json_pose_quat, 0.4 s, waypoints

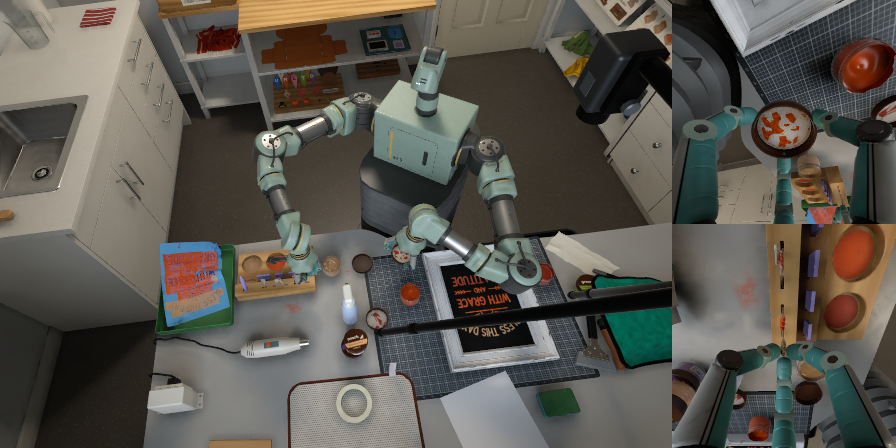R 563 -128 112, 0 0 -100, -99 -12 0, 7, tips 0 -13 146, 10 6 146, -9 5 145. L 343 104 106, 0 -21 -98, 71 69 -14, 66, tips 0 42 144, 37 -20 145, -34 -20 145. Base. Camera 945 308 1280, -43 -33 -84, -52 85 -7
{"right": {"position": [0.563, -0.128, 0.112], "rotation": [0.001, 0.747, -0.665, 0.002], "gripper": 0.007, "thumb": [0.000, -0.013, 0.146], "index": [0.010, 0.006, 0.146], "middle": [-0.009, 0.005, 0.145]}, "left": {"position": [0.343, 0.104, 0.106], "rotation": [0.041, 0.382, 0.918, -0.095], "gripper": 0.066, "thumb": [0.000, 0.042, 0.144], "index": [0.037, -0.020, 0.145], "middle": [-0.034, -0.020, 0.145]}, "base": [0.000, 0.000, 0.000]}

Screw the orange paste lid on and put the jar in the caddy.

{"right": {"position": [0.552, -0.117, 0.154], "rotation": [-0.058, 0.758, -0.648, -0.052], "gripper": 0.047, "thumb": [0.000, -0.034, 0.147], "index": [0.030, 0.017, 0.146], "middle": [-0.029, 0.017, 0.146]}, "left": {"position": [0.379, 0.078, 0.157], "rotation": [0.133, 0.411, 0.858, -0.277], "gripper": 0.052, "thumb": [0.000, 0.024, 0.139], "index": [0.016, -0.005, 0.139], "middle": [-0.016, -0.009, 0.139]}}
